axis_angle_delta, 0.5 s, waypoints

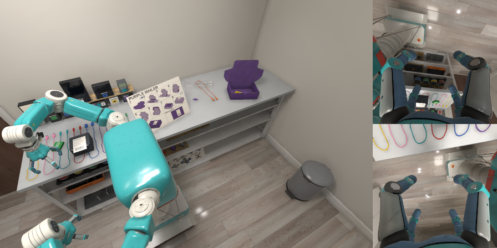R 403 -146 239, 1 -1 -100, -58 82 -1, 94, tips 0 -53 123, 54 0 123, 0 55 123, -54 0 123. L 350 197 167, 3 -25 -97, 57 80 -18, 94, tips 0 54 123, 53 0 123, 0 -54 123, -54 0 123. Base. Camera 12 544 973, -30 -61 -73, -89 45 0

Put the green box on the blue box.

right position: -0.1 0.0 0.1; rotation: -0.04 -0.99 0.16 0.1; thumb: 0.0 0.0 0.0; index: 0.0 0.0 0.1; middle: 0.0 0.0 0.0; ring: 0.0 0.0 0.0
left position: -0.1 0.0 0.0; rotation: 0.00 -1.00 0.03 0.1; gripper: 9.5; thumb: 0.0 0.1 0.0; index: 0.0 0.0 0.0; middle: 0.0 0.0 0.0; ring: -0.1 0.0 0.0
base: 1.4 0.3 -3.1
